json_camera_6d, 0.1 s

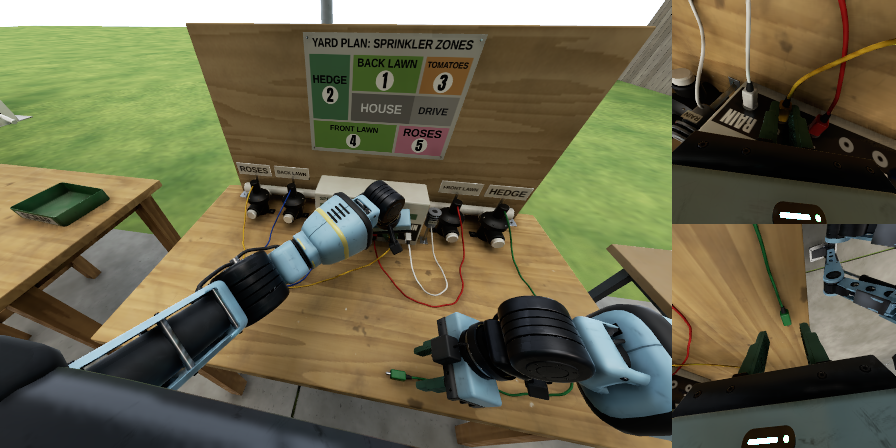R 157 259 403, -37 62 69, -19 68 -71, 44. L 164 34 667, 30 40 87, -95 6 30, 15. Base. Camera 543, 0 -72 -69
{"right": {"position": [0.157, 0.259, 0.403], "rotation": [0.909, 0.392, 0.141, -0.185, 0.683, -0.706], "gripper": 0.044}, "left": {"position": [0.164, 0.034, 0.667], "rotation": [-0.064, 0.915, -0.399, -0.953, 0.063, 0.298], "gripper": 0.015}, "base": [0.000, 0.000, 0.000]}

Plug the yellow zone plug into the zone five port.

{"right": {"position": [0.157, 0.260, 0.402], "rotation": [0.909, 0.391, 0.141, -0.185, 0.684, -0.706], "gripper": 0.044}, "left": {"position": [0.164, 0.036, 0.666], "rotation": [-0.065, 0.914, -0.401, -0.952, 0.064, 0.299], "gripper": 0.000}, "base": [0.000, 0.000, 0.000]}
